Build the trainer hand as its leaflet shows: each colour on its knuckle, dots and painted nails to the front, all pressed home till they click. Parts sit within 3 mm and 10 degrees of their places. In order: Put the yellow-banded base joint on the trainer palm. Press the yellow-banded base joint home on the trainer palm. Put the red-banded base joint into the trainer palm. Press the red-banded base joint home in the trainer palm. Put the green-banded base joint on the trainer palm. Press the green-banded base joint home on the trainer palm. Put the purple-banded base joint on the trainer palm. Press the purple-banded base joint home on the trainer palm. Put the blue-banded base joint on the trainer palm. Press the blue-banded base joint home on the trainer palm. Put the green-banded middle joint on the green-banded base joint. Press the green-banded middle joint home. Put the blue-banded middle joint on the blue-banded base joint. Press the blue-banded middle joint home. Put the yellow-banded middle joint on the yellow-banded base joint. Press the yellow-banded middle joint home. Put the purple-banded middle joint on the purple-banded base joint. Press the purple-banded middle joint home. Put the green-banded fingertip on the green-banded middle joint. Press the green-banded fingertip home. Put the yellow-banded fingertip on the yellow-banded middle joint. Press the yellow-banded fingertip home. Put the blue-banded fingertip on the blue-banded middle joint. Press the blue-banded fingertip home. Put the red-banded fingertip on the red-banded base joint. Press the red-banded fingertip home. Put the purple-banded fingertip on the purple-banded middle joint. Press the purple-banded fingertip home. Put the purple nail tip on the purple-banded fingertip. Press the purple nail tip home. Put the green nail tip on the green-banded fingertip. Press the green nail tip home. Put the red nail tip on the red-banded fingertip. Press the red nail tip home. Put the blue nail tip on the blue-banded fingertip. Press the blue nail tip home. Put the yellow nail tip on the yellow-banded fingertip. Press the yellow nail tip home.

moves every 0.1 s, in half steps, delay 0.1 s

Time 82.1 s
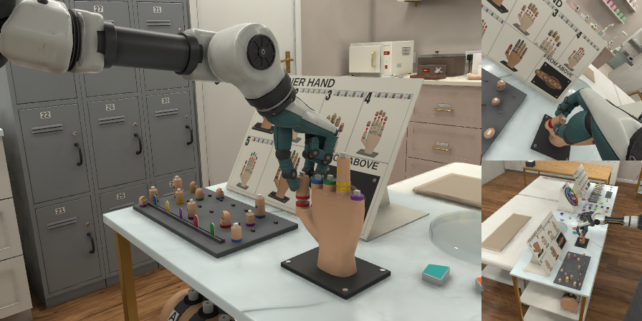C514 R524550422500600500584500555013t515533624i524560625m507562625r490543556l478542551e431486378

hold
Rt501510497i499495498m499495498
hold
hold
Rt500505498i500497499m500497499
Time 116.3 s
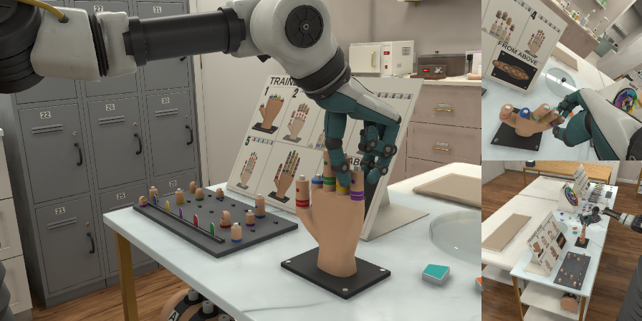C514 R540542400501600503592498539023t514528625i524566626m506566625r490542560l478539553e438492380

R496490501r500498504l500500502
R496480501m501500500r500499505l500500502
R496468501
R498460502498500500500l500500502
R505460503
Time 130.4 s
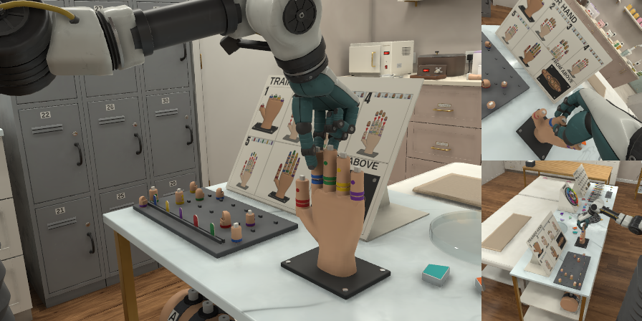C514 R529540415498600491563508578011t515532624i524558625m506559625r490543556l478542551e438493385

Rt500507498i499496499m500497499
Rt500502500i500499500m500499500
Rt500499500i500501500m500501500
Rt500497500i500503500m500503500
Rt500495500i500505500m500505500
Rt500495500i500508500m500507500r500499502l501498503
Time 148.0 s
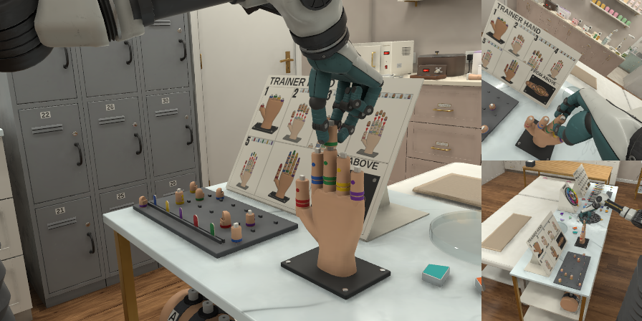C514 R534529410491598515579498562010t516533624i524557626m506558625r489543556l478542551e441486377

R494496501500532500500
R494496501500532498500
R494496501500530498500
R494496499500530500500
R494496499500526500500
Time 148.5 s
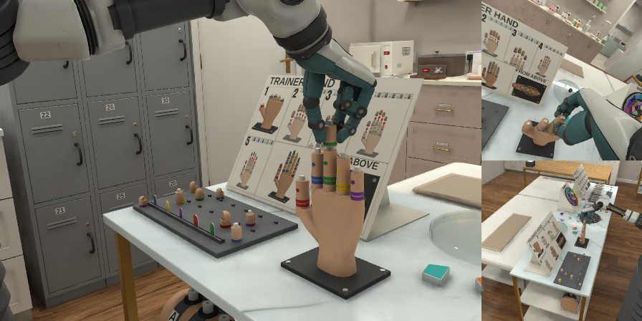C514 R533529410495598517592498540010t516533624i524558626m506559625r489543556l478542551e436490373

R496498499500508500500
R498498498500486500500
R498498498500472500500
R498498498500470500500
R498498500500480500500
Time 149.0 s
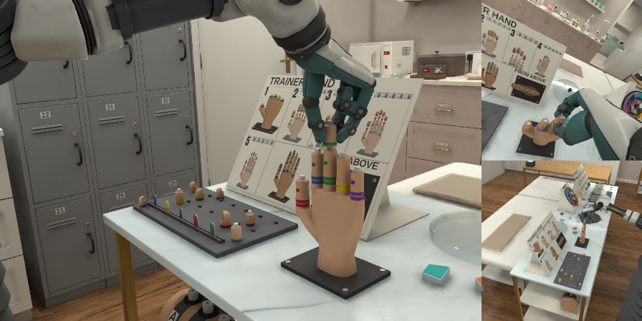C514 R533529410495598517590498543010t516533624i524558626m506559625r489543556l478542551e436490372

hold
R498500502
hold
R496502501
R496504501
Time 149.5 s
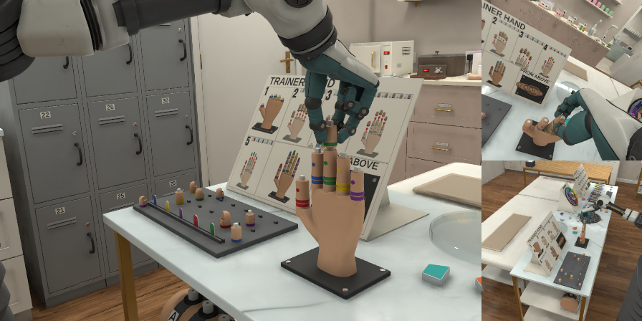C514 R533529410493598516587498548010t516533624i524558626m506559625r489543556l478542551e437489373

hold
hold
R498498500
R498492500498500500500
R496484501
R496476501498502498500
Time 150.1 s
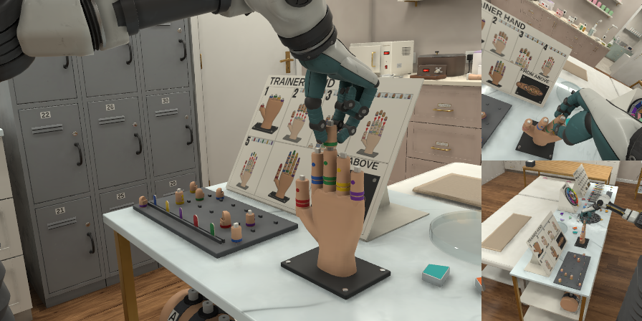C514 R533529410493599516587498549010t516533624i524558626m506559625r489543556l478542551e437489373

R496472503
R496474503
R496478503
R496484501
R498490500
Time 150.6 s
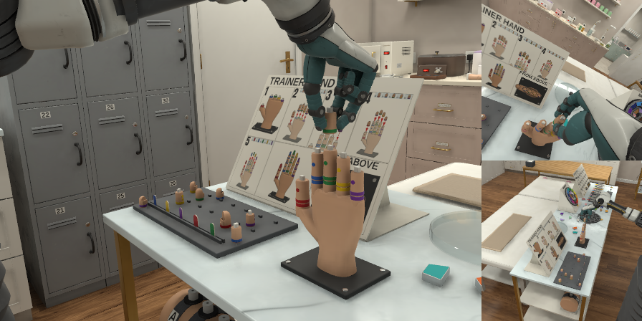C514 R533524410494599515588498548010t516533624i524558626m506559625r489543556l478542551e437487372

R498492500
hold
hold
R496496501
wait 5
R496502503
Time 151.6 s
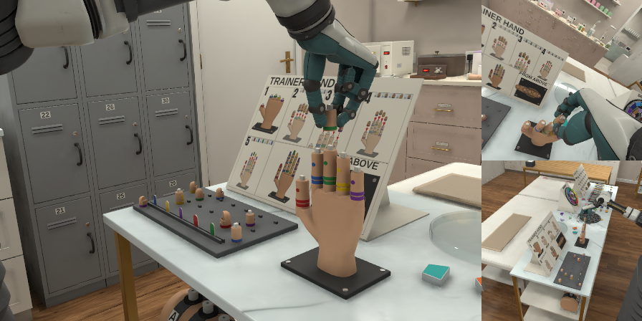C514 R533524410494599515588498548010t516533624i524558626m506559625r489543556l478542551e437487371

R496508503500498502500
R496514503500496502500
R498512500500496502500
R498512500
R498510500
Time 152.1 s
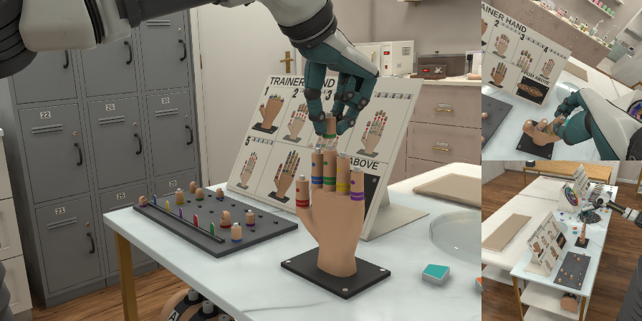C514 R533527410493599515587499550010t516533624i524558626m506559625r489543556l478542551e438488373

R496508501
R496504501
R496504501
R498504502
R498504502
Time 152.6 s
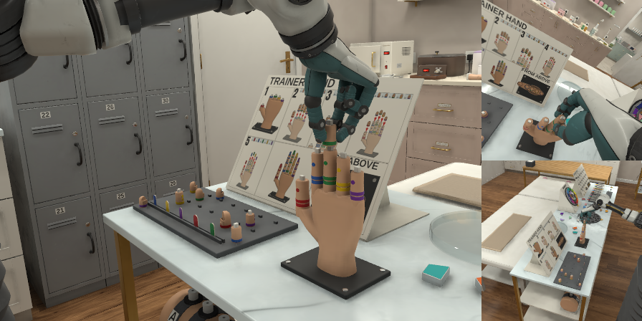C514 R533529410492599515587499550010t516533624i524558626m506559625r489543556l478542551e438488374

R496504501
hold
R496498501
hold
hold
Rt500507498i499496498m500496498
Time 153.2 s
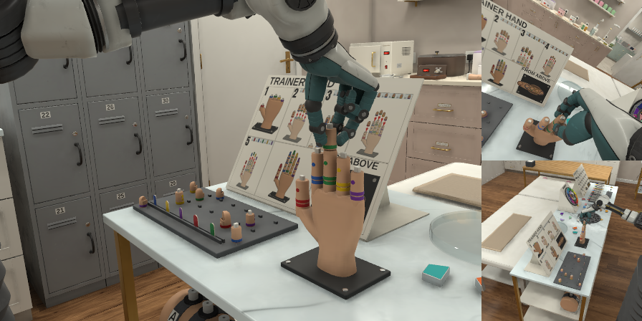C514 R533530410493599515587499550010t516533624i524558626m506559625r489543556l478542551e438489374

Rt501500500i500499500m500499500
Rt500498500i500502500m500502500
Rt500496500i500504500m500504500
Rt500494500i500509500m500507500r500499502l500499501
Ri500508500m500507500r501496504l501497503
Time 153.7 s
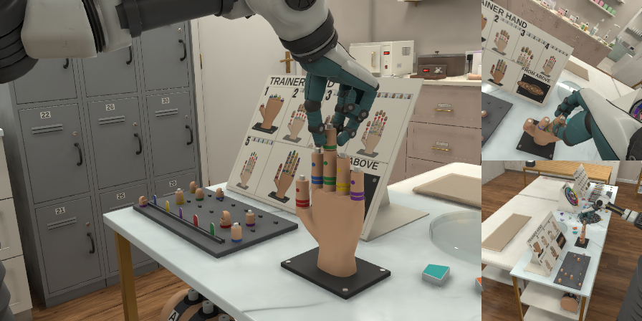C514 R533530410492599515587499550015t516530624i524560626m506561625r489543556l478542551e438489374

Rt500499500i500505500m500504500r500499505l501498505
Ri500501500m500501500r500499503l501499503
R498490500m500499500r500501504l500500502
R498478500r500501503l500500502
R496464501498500498500r500501503
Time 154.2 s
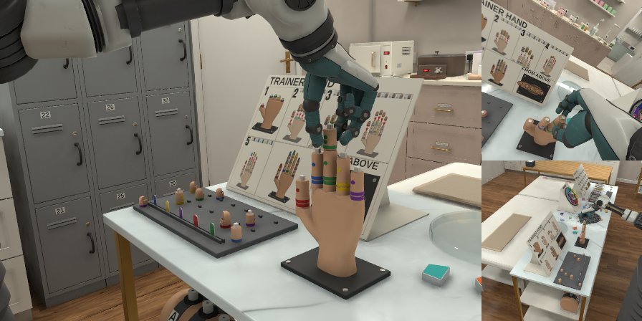C514 R533530410492599515587499550025t516527624i524567626m506567625r490541561l478539555e438489374

R496456501491500496500r500500502l501500502
R499456506484500493500
R509464514482500489500r500499501l500500502
R516476519482500491500r500499501l500500502
R520488518484500493500
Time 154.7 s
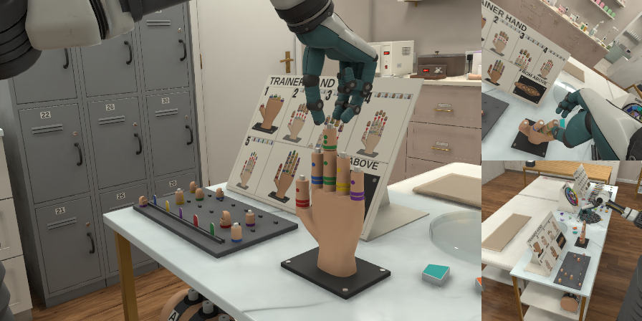C514 R534522411497600507587499550024t516527624i524567626m506566625r490541565l479539558e439488375

R515498513489500496500r500499501
R506504507
R498506500
R496506499
R496508499
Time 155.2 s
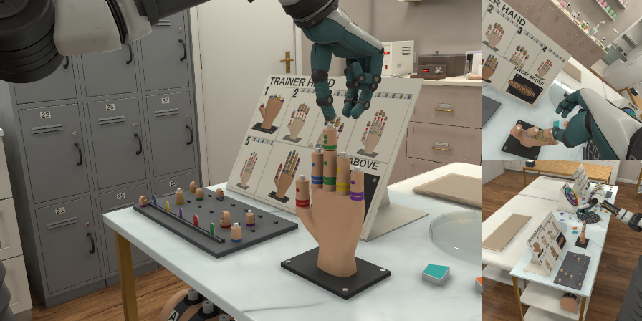C514 R538522413500600499587501550024t516527624i524567626m506566625r490540566l479539560e441490383

R496510501
R496512501
R496518501
R496522501t500500501
hold
